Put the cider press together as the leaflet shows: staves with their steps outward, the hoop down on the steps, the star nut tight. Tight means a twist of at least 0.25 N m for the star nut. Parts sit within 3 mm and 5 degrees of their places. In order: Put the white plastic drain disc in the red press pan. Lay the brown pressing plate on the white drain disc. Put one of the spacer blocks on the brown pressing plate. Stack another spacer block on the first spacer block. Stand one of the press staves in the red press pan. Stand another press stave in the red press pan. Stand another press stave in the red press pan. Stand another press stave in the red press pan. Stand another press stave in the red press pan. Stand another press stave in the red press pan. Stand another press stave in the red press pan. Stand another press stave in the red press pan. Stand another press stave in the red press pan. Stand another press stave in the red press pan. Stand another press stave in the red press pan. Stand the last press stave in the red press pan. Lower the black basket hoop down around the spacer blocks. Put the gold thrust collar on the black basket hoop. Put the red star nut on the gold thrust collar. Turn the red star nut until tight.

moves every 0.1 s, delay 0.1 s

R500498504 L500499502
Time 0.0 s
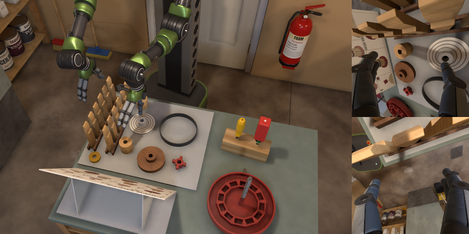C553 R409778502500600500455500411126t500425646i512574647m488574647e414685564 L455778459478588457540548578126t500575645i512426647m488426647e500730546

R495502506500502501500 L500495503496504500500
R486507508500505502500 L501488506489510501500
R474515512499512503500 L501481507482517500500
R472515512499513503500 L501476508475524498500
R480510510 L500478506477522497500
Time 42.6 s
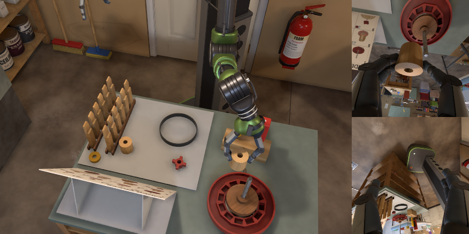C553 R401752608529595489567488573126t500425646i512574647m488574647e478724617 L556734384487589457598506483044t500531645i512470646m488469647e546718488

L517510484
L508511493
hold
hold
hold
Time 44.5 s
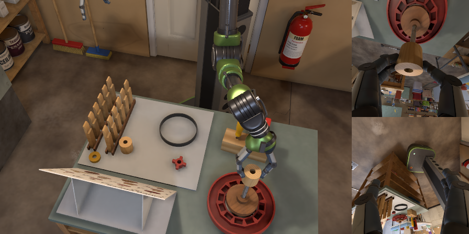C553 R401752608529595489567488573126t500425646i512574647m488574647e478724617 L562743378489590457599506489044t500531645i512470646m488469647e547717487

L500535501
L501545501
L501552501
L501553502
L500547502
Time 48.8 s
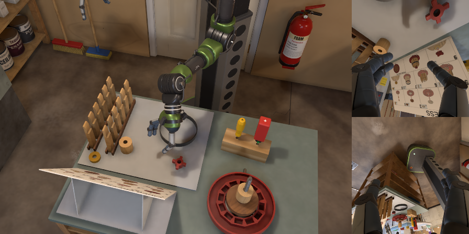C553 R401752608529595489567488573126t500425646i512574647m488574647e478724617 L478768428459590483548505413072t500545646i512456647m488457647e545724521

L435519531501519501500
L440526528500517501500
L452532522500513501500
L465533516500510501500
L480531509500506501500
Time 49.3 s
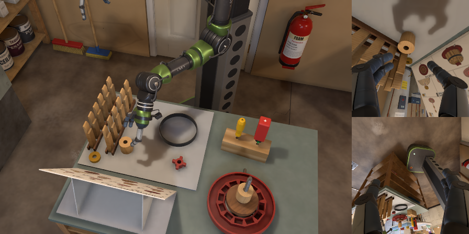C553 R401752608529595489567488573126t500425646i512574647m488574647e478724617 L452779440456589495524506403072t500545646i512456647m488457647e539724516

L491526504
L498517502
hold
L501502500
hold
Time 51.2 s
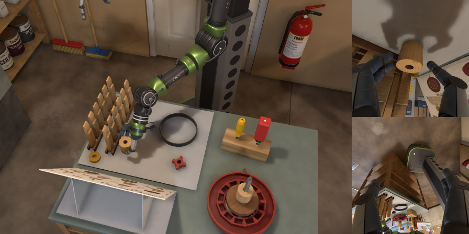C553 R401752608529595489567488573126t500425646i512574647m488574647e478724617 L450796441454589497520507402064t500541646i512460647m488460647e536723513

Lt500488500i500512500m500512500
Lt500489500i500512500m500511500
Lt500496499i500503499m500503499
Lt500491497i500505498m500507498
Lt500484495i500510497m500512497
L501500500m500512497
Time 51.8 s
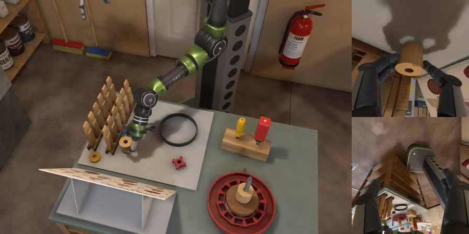C553 R401752608529595489567488573126t500425646i512574647m488574647e478724617 L450797441454589497520507402044t500530645i512469646m488469646e536723513

Lt500484496i500513498m500514497
hold
L502493500
L503483499500499500500
L509471496500497500500
L518461490500494499500
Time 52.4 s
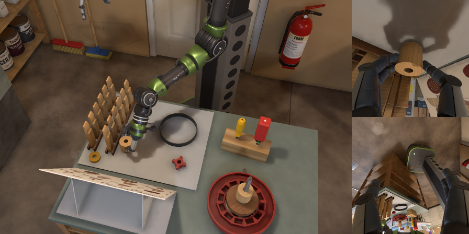C553 R401752608529595489567488573126t500425646i512574647m488574647e478724617 L450793440454589497521507403044t500530645i512470646m488469646e537723514

L531455483500490499500
L544452476500486498500
L554452471500482498500
L560454468500478498500
L563458466500475498500
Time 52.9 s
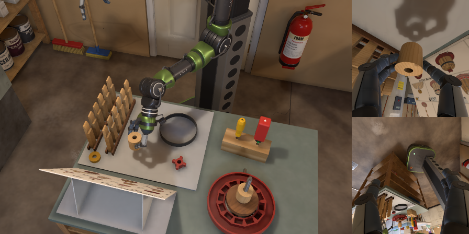C553 R401752608529595489567488573126t500425646i512574647m488574647e478724617 L466775432457590489538507408044t500530645i512470647m488469646e542724518

L565461465500473498500
L566464464500471498500
L567465464500469498500
L567466463500468498500
L566466463500467498500
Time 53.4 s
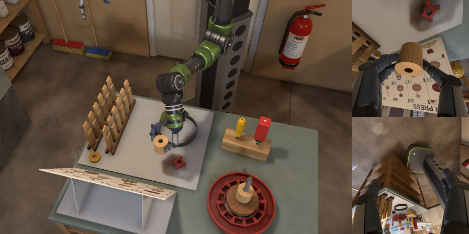C553 R401752608529595489567488573126t500425646i512574647m488574647e478724617 L493760416467591474572506431044t500530645i512470647m488469646e542724515

L566466464499466499500
L565465464499466499500
L565464464498467500500
L565463464498467500500
L566465464498468500500
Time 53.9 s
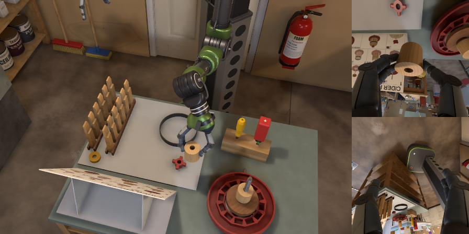C553 R401752608529595489567488573126t500425646i512574647m488574647e478724617 L521745401483590461596505472044t500530645i512470647m488469646e540722503

L568467463498470500500
L568474463499473500500
L567481463499476501500
L561490468499481501500
L550496474498486500500
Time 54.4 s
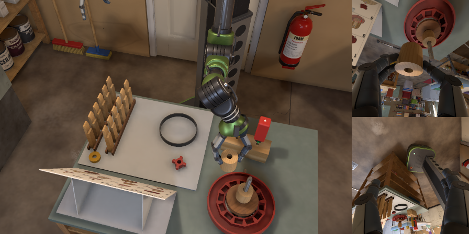C553 R401752608529595489567488573126t500425646i512574647m488574647e478724617 L549734385499590456599506512044t500530645i512470647m488469646e542717485

L536503482499490500500
L521510490
L510511496499497500500
hold
hold
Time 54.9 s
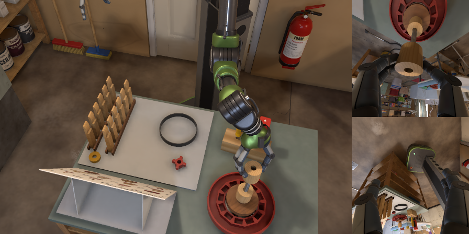C553 R401752608529595489567488573126t500425646i512574647m488574647e478724617 L561737378504589455597507523044t500530645i512470647m488469646e545715481

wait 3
L500499502
hold
hold
L501500502502500501500
L501501502504500502500
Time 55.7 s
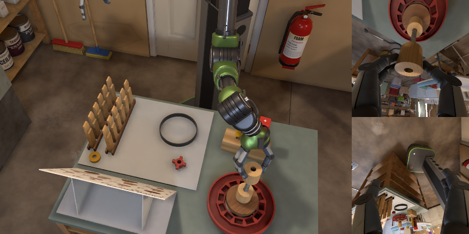C553 R401752608529595489567488573126t500425646i512574647m488574647e478724617 L561738378504589455597507523044t500530645i512470647m488469646e544715481

L501504502504500502500
L501507502
L501511502
L501514502
L501517501
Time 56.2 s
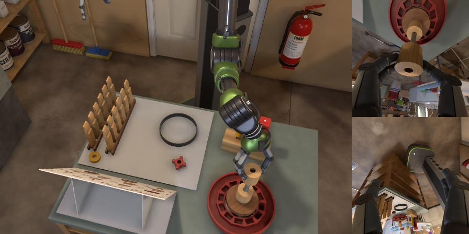C553 R401752608529595489567488573126t500425646i512574647m488574647e478724617 L561741378503591458597508523044t500530645i512470647m488469646e545715480

L501520501
L501526502
L500532502
L500534502
L500531502
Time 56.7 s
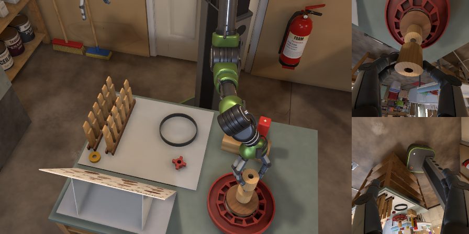C553 R401752608529595489567488573126t500425646i512574647m488574647e478724617 L561753378503591458597508523044t500530645i512470647m488469646e545716483

L501524502
L501517502
L501511502
L500507501t500489498i500510498m500511498
L500504501t500496499i500504499m500504499
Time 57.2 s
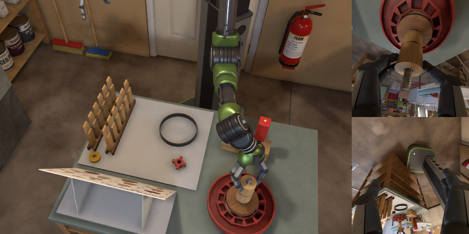C553 R401752608529595489567488573126t500425646i512574647m488574647e478724617 L561761378503591458597508523044t500530645i512470647m488469646e545716484

Lt500501500i500499500m500499500
Lt500502500i500498500m500498500
Lt500503500i500496500m500497500
Lt500504500i500496500m500496500
Lt500508500i500493500m500492500
Lm500494500
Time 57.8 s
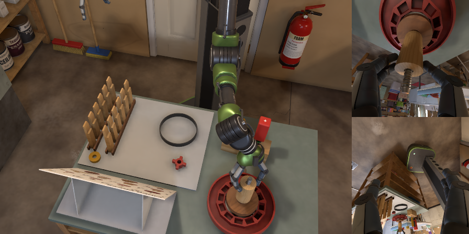C553 R401752608529595489567488573126t500425646i512574647m488574647e478724617 L561762378503591458597508523055t500536645i512465647m488464647e545716484

hold
Lm500499500
hold
hold
L500487507t500502500i500498500m500498500
L500475513
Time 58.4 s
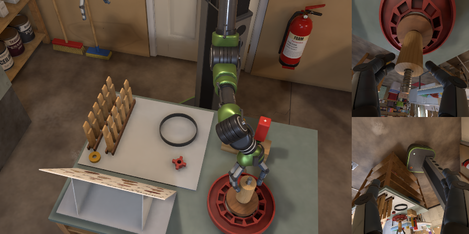C553 R401752608529595489567488573126t500425646i512574647m488574647e478724617 L561761379503591458597508523063t500541645i512461647m488461646e545716484

L498463518499499501500t500501501
L494460520497498502500t500495500i500504500m500504500
L483461521494496504500t500488500i500512500m500512500
L470465521490494507500t500488500i500512500m500512500
L454470522486490512500t500488500i500512500m500512500
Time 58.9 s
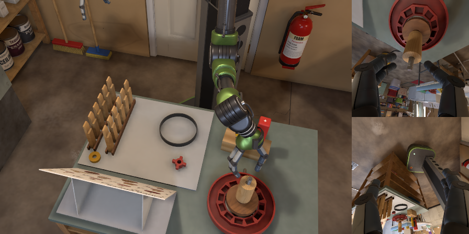C553 R401752608529595489567488573126t500425646i512574647m488574647e478724617 L556746386501588452595513527048t500533645i512468647m488468647e544719491

L442474524483487517500t500492500m500508500
L435479526482483521500t500496499i500504499m500504499
L433484528482481523500t500498500i500503500m500503500
L435489530484479525500t500498500
L437493531485477526500t500492498i500506499m500506499
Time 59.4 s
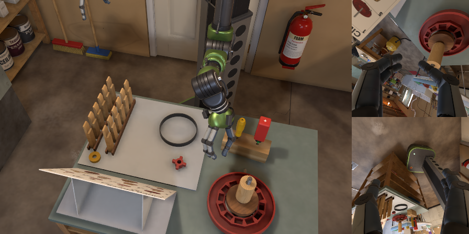C553 R401752608529595489567488573126t500425646i512574647m488574647e478724617 L529737396493572431578547540033t500525645i512476646m488476646e541722504

L441497532488476527500t500499500i500501500m500501500
L443499533490475527500t500494499i500505499m500505499
L446501535492474528500t500501502i500501501m500501501
L448502536494474528500t500496499i500503499m500503499
L450503538497473528500t500502501i500499501m500499501
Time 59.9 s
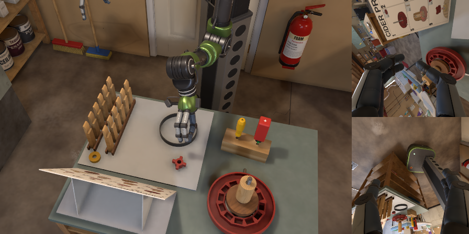C553 R401752608529595489567488573126t500425646i512574647m488574647e478724617 L503736412497557418531579553023t500520645i512480646m488480646e541724515

L452504539500473527500
L453505541502472527500i500499501m500499501
L454506543504472527500
L456506545506471526500
L457506546509471526500
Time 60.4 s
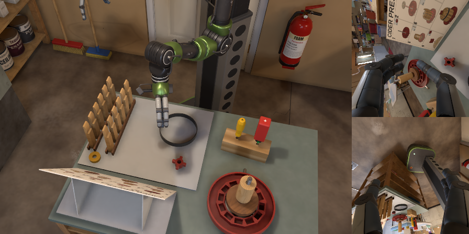C553 R401752608529595489567488573126t500425646i512574647m488574647e478724617 L485737427508560420482580558026t500522645i512479647m488479647e541724517

L458506548511471525500
L459507549514471525500
L459508551516472524500
L460509553519472523500
L461511555521472521500
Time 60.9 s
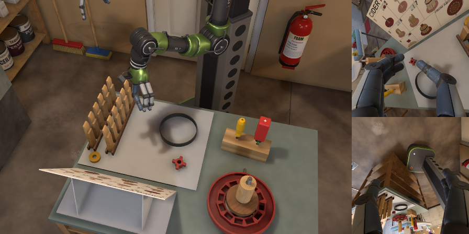C553 R401752608529595489567488573126t500425646i512574647m488574647e478724617 L468741449515578439434554552026t500522645i512479647m488479647e537724516

L462513556523473519500
L462515558525474516500
L463518560526476514500
L464522560526478512500
L468526557525481509500
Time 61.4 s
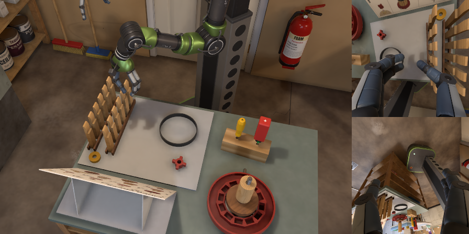C553 R401752608529595489567488573126t500425646i512574647m488574647e478724617 L450749476511597478407518533026t500522645i512479647m488479647e534723516

L474527547521485506500
L481528535516490504500
L489527521510494503500
L495525510506497502500
L499517504
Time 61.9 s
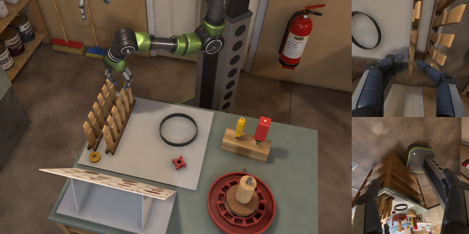C553 R401752608529595489567488573126t500425646i512574647m488574647e478724617 L443759489508600497403509524026t500522645i512479647m488479647e534723517

L501509501
hold
hold
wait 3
L502499499
hold
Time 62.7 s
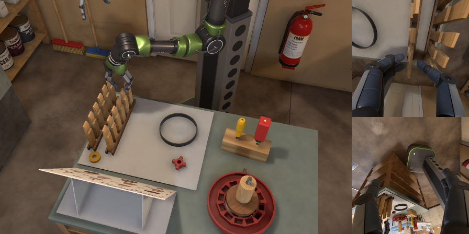C553 R401752608529595489567488573126t500425646i512574647m488574647e478724617 L443762489508600498403508523026t500522645i512479647m488479647e535723517

hold
hold
L502507499
L502514498
L502519498
L501518498t500496500i500505500m500505500
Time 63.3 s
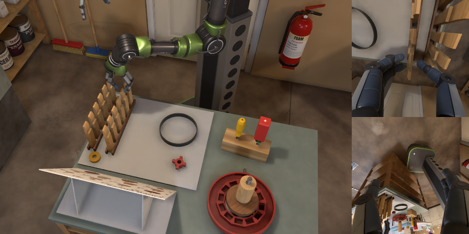C553 R401752608529595489567488573126t500425646i512574647m488574647e478724617 L444766488508600498403508523026t500522645i512479647m488479647e535724517

L501514499t500495500
L501510499t500495500i500506500m500505500
Lt500495500i500506500m500506500
Lt500495500i500506500m500505500
Lt500495500i500506500m500506500
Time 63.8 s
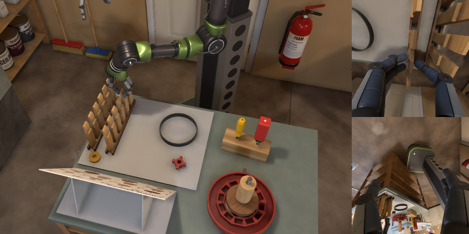C553 R401752608529595489567488573126t500425646i512574647m488574647e478724617 L444770488508600498403508523011t500515645i512487647m488487647e536724518

Lt500495500i500506500m500506500
Lt500501500i500501500m500503500
Lt500495498i500504498m500503498
Lt500490495i500507496m500506496
Lt500486494i500509496m500508496
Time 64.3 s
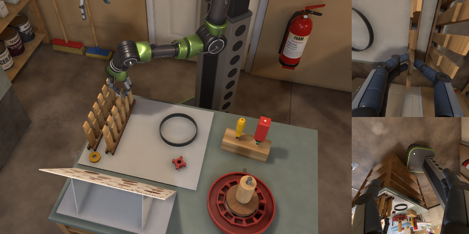C553 R401752608529595489567488573126t500425646i512574647m488574647e478724617 L444770488508600498403508523008t500514646i512489647m488489647e536724518

L501493500
L501482500t500489495i500509496
L503473499
L506470497m500509496
L515472490500498500500
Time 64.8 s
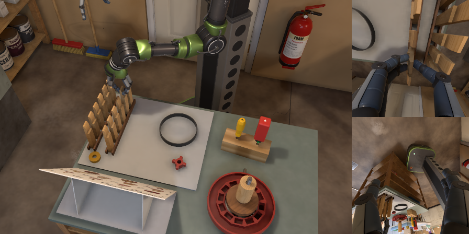C553 R401752608529595489567488573126t500425646i512574647m488574647e478724617 L444764488508600498403508523006t500512645i512489647m488489646e535724517

L527475480500496499500
L542478469500493499500
L554481460500491499500
L562484456500489498500
L566487453499488498500
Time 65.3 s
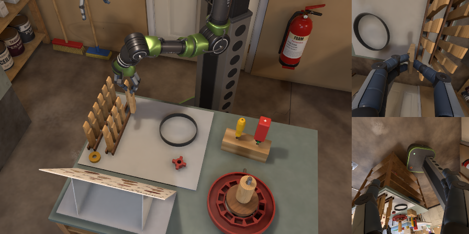C553 R401752608529595489567488573126t500425646i512574647m488574647e478724617 L458754477508600499402508515006t500512645i512489646m488489646e542724519

L566489453499487498500
L566492453499485497500
L565494453500484497500
L566496454500483497500
L566497454500483498500
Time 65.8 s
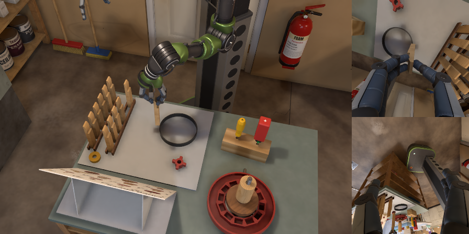C553 R401752608529595489567488573126t500425646i512574647m488574647e478724617 L486751457510599501401511494006t500512645i512489646m488489646e546724522

L567498455500483498500
L567499455500482498500
L568499456500482499500
L569499456499482499500
L570499456499482500500
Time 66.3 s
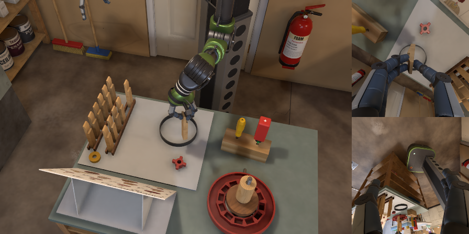C553 R401752608529595489567488573126t500425646i512574647m488574647e478724617 L517750436511599505406512467006t500512645i512489646m488489646e545724517

L571499457499482500500
L572499457499482500500
L573499456499482500500
L574500456499483501500
L574502455498484501500
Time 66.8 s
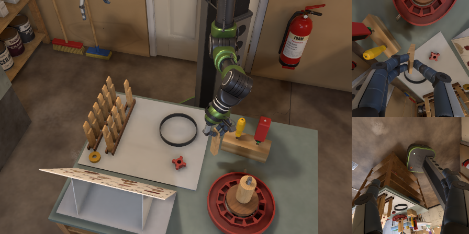C553 R401752608529595489567488573126t500425646i512574647m488574647e478724617 L543750419508599507417510446006t500512645i512489646m488489646e548722504

L573504454498485501500
L568507454498487500500
L560509456498489500500
L546510462499492499500
L529509471499494499500
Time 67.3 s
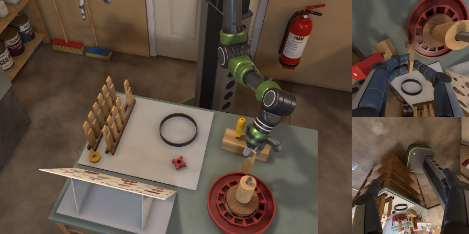C553 R401752608529595489567488573126t500425646i512574647m488574647e478724617 L573753399505600507429508430006t500512645i512489646m488489646e557717487

L511509478
L498510482
L492508487
L493505493
hold
